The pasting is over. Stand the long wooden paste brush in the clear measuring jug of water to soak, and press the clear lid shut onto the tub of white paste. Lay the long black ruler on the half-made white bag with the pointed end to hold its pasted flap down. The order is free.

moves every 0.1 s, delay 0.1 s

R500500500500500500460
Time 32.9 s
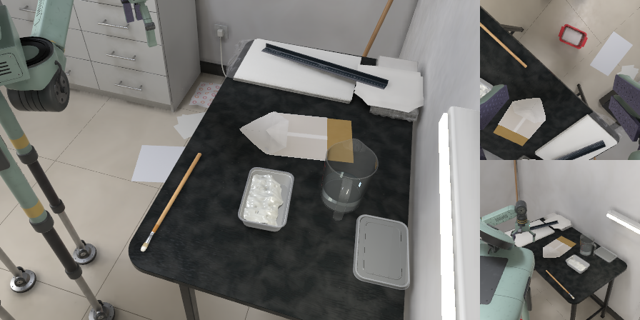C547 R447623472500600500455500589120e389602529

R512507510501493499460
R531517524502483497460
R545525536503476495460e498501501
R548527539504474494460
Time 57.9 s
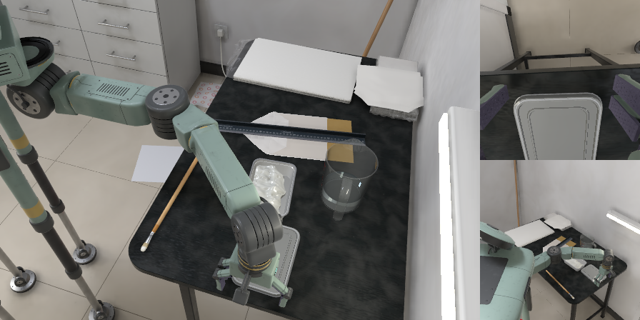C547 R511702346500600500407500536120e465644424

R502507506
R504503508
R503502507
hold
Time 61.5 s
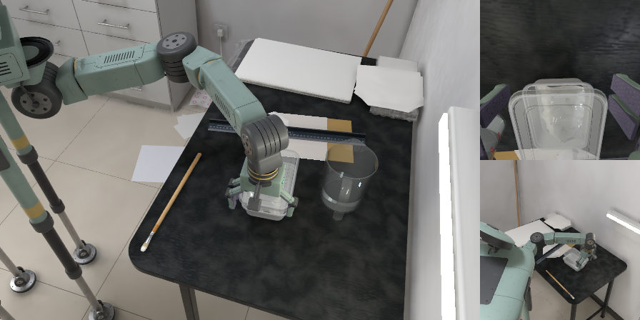C547 R517685390503599510404500527116e469633461

R505500518
R503500511
hold
hold
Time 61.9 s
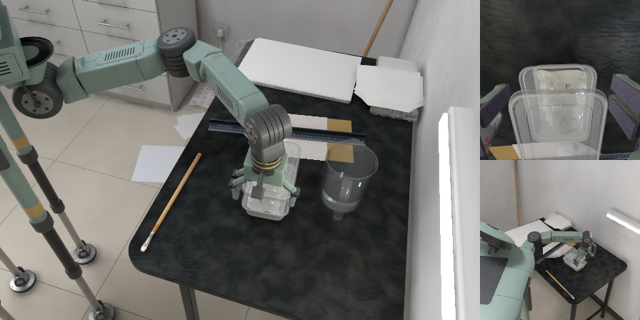C547 R519685396503600509404500527116e468633466

hold
R498500493
R496500485
R495500480
R496500482
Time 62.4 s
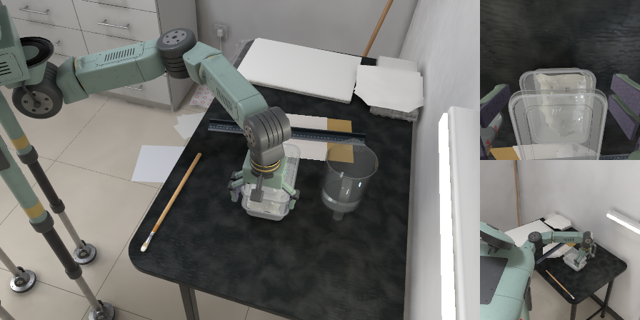C547 R518685393503599510404500527116e468633464

R498500489
hold
hold
hold
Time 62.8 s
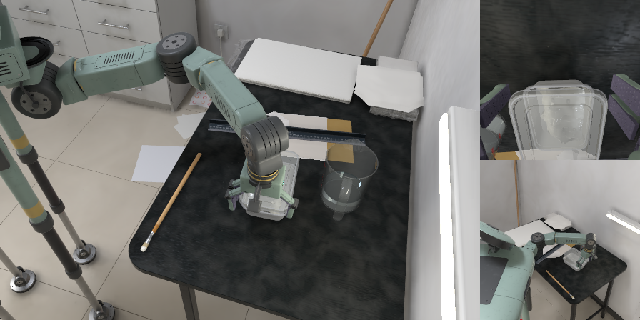C547 R517685389503599510404500527116e469633460

R500511502
R501522503
R501523504
R501516503
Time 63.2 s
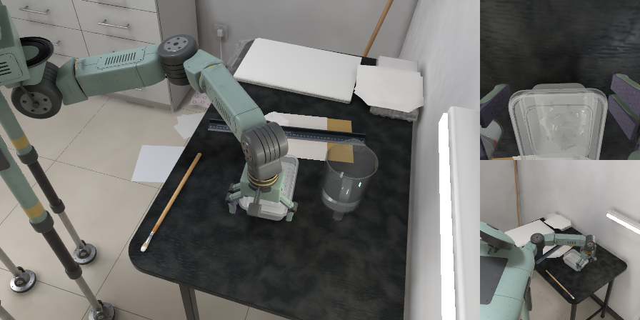C547 R517691389503599510404500527116e469635461

R501508504
R501506504
R501503504499500501500
R501501504498500501500
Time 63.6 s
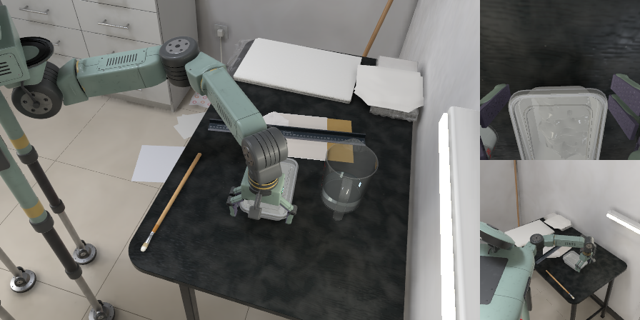C547 R517695391503600510404500527116e469637462

R501500504496499501500
R500500503495500501500
R500500501494500502500
R500501499495500502500
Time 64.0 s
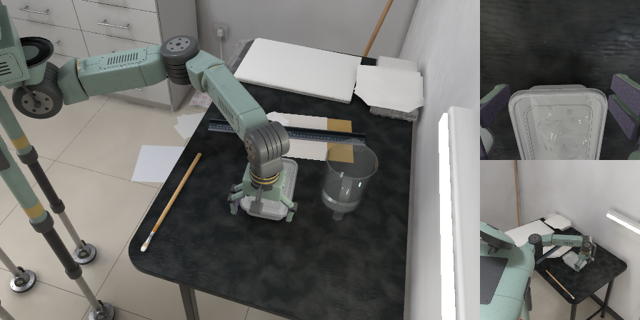C547 R517695392501600504404500527116e469638466

R500501500497500501500
hold
R500500500
hold
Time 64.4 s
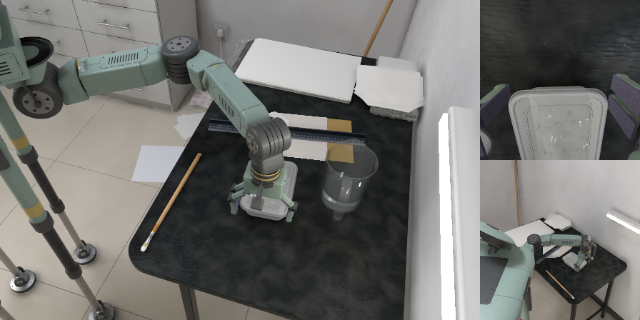C547 R517695392500600500404500527116e469640468

R500500500500500500510
R500500500
hold
hold
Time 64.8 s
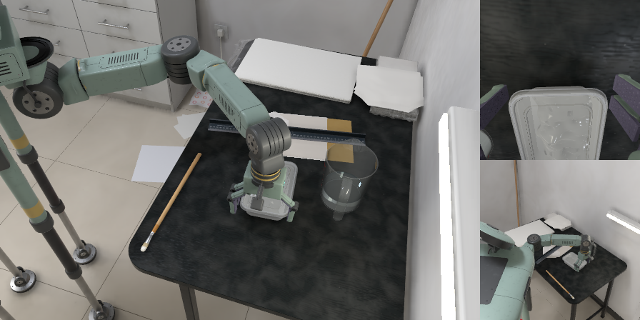C547 R518695392500600500404500527120e469640468

R500489501500500500460
R501479504500500500460
R504477513500500500460
R506483522500500500460
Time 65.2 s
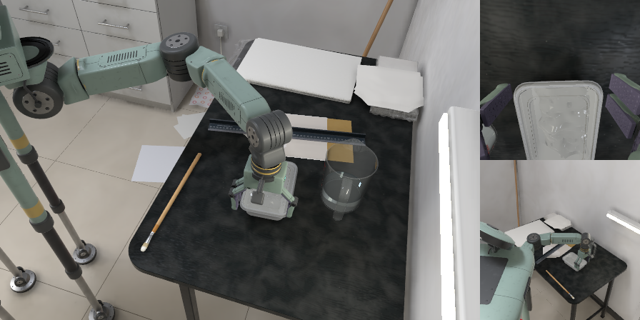C547 R518690393500600500404500527110e469638468

R508489528500500500460e496500519
R508492530500500500460e496500519
R508498531500499500460
R508503529500500500460
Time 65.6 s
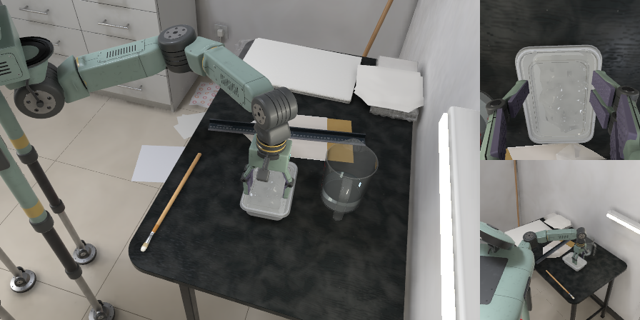C547 R521685405500600500404500527074e467636475

R506507521500500500466
R503510511
R501511504
R500509501
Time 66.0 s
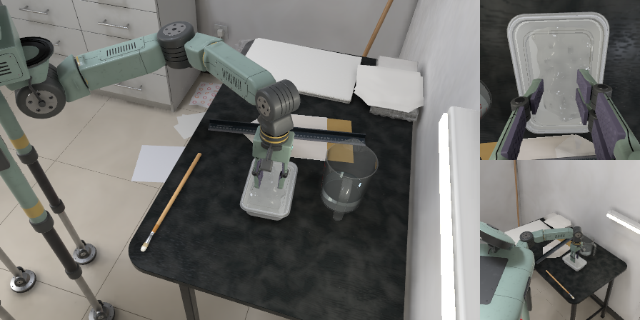C547 R523688412500600499404500526038e465637481

R500505500
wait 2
R500507500
R500509500
R500511500
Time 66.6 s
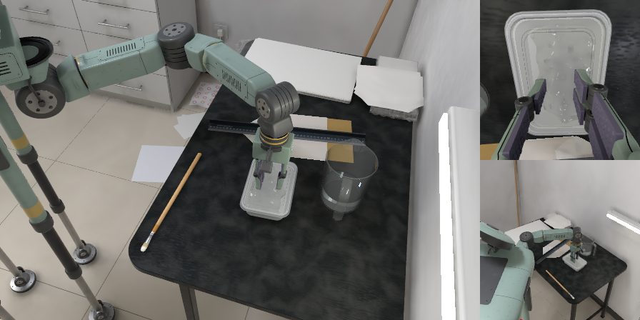C547 R523689412500600500404500526036e465638482

R500514500
R500515500
R500517500
hold
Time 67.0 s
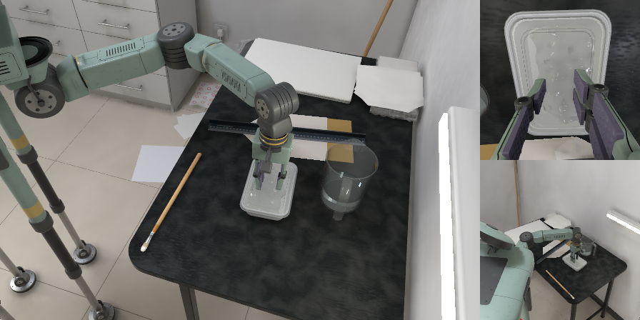C547 R523689412500600499404501526036e465638482

hold
R500499500500500501505
R497482501
R484475503500501500500
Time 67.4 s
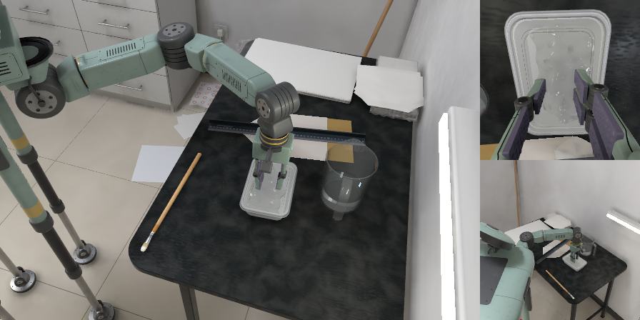C547 R523689412499600500404499526038e465638481

R468477506
R456491509500502500500
R447500512500502500500
R442502512500502500500
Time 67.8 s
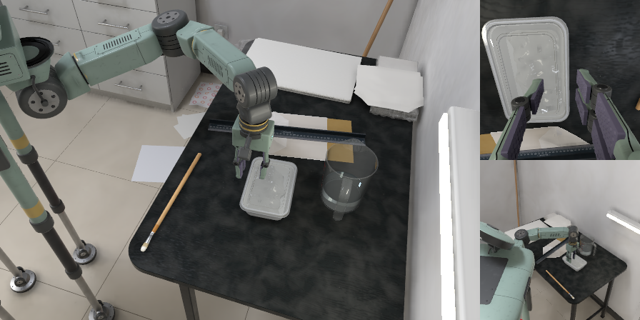C547 R509682415500600500404500529042e462633489

R440503512500502501500
R440504512500503502500
R441504513e483505527
R446506511500502501500
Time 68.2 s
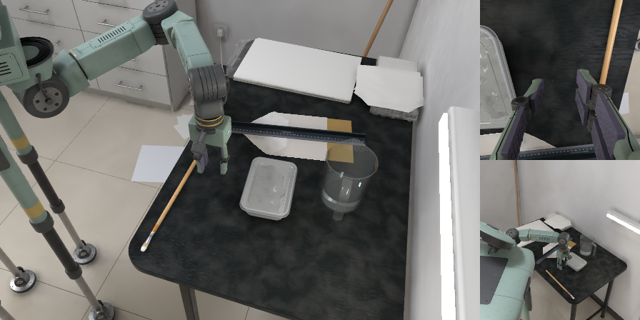C547 R485683420501600500405501532042e454633503

R452511510500502501500
R466521507
R480528504
R492521501
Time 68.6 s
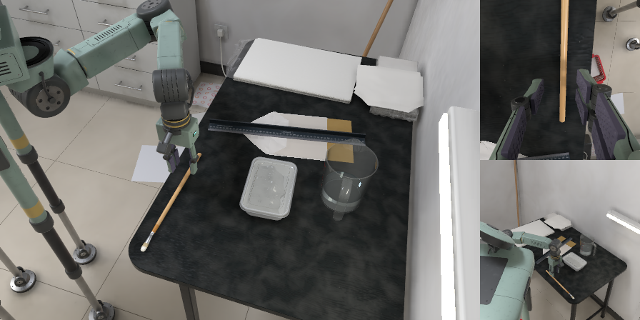C547 R468689424501600500406501534042e448636512

R497508500
hold
hold
R501510501
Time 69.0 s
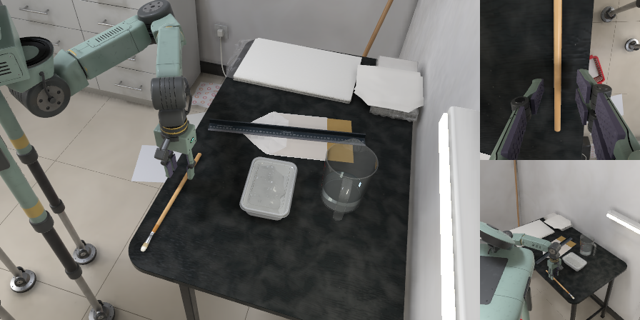C547 R466693424500600500406500534042e448638512

R502519501
R502520501
R501514500
R500507500
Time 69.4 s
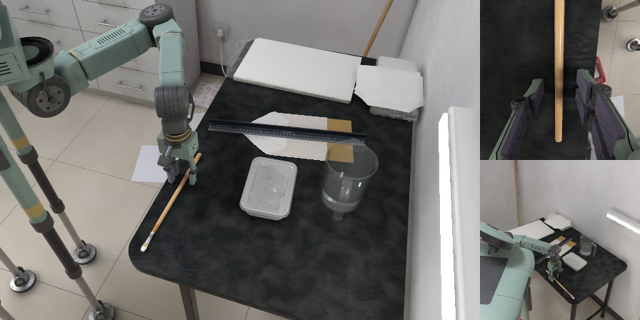C547 R467699424500600500406500534042e448641513

hold
hold
R500500500500501500490
R500500500500501500490
R500501500500500500460
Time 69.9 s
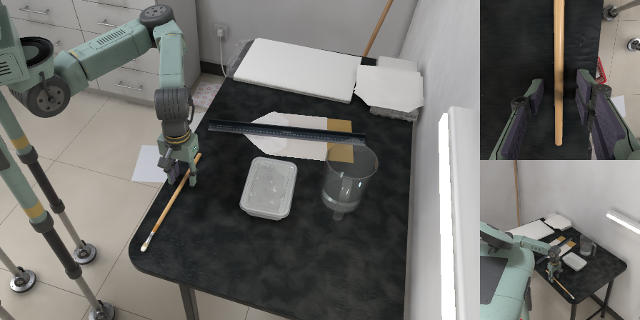C547 R467700424500600500406500534041e448642513

R499501500500500500461
hold
R500500500500500500500
hold
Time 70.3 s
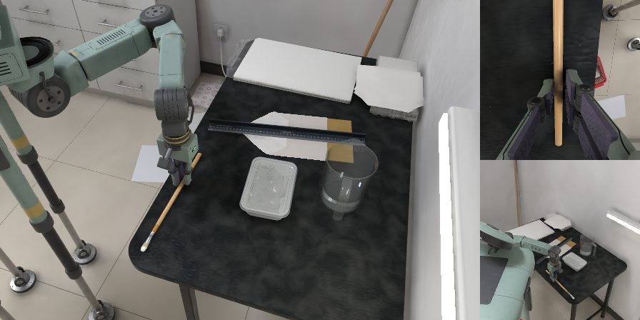C547 R467700424500600500406500534010e448642513

hold
hold
hold
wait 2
R501479500501500499500
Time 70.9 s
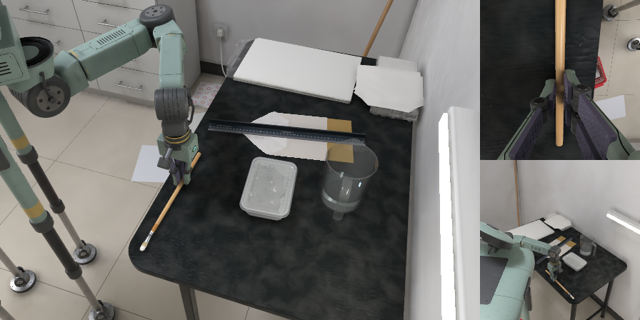C547 R467700424500600500406500534009e448642513

R504457500503501497500
R514444501506502493500
R523445502509503491500
R531443503511503489500
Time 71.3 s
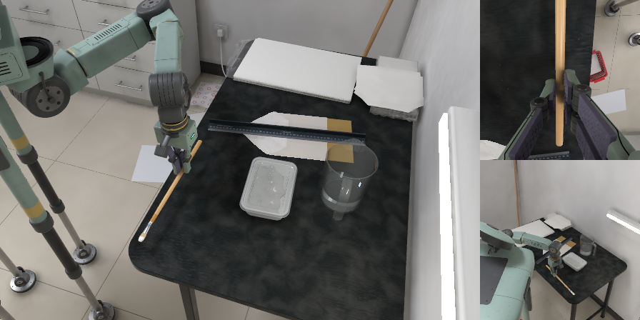C547 R469686424505600504407503535009e448633510

R535443503512503488500
R538442503512503487500
R538444502513504486500
R540445503513504485500e497467475
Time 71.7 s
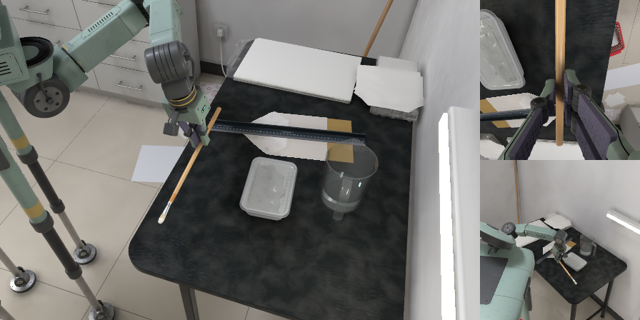C547 R483663426521596519409512541009e448615501

R541447503513504484500e496471476
R543448504514505482500
R544449503515505481500e495477479
R548452503515505480500e501488481
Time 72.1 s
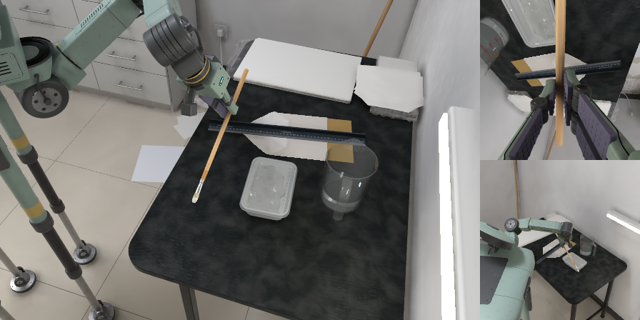C547 R500640427542584534416522549009e447603491

R552455503516506478500e506498484
R555462505517506476500e507502488
R558465504517507474500e510509492
R560473504517507473500e517522497
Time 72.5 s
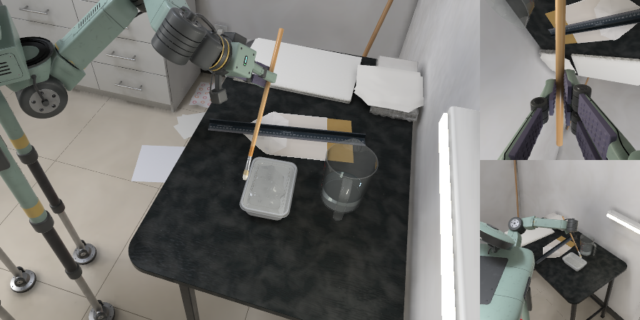C547 R521621429566559546428533561009e448600484

R562479504517507472500e517525499
R563485503517507471500e511517499
R559488502516508472500e508512498
R537494501510506482500
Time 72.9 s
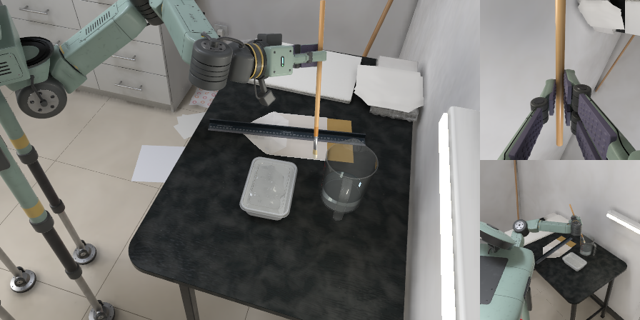C547 R546611430585518549448540575009e454607481

hold
hold
hold
hold
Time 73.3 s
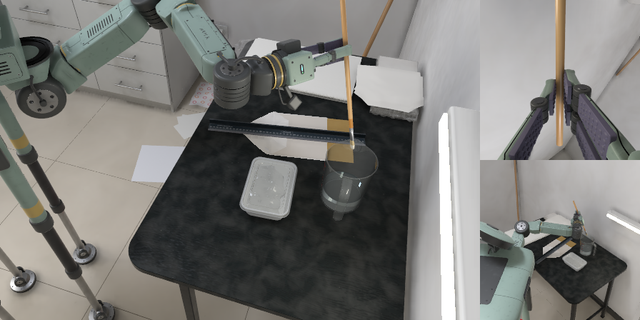C547 R555609430589500545458541581009e455609481

hold
R501500500
R501501500
R501501500
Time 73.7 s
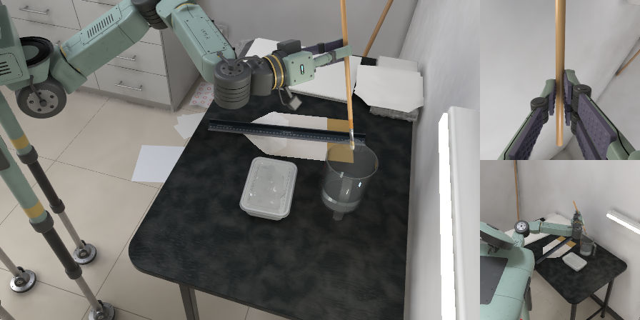C547 R555610431589501545458541581009e455609481

hold
hold
R501516497
R502532494500500499500
R502544495499500499500
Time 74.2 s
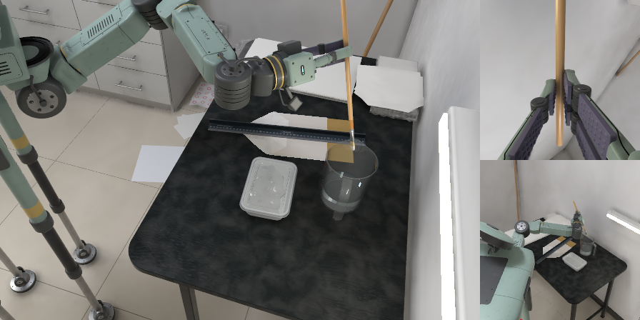C547 R555611430589501545458541581009e456610481

R501544498497500499500
R499545500496500498500
R500544500497500498500
R501541499497500498500
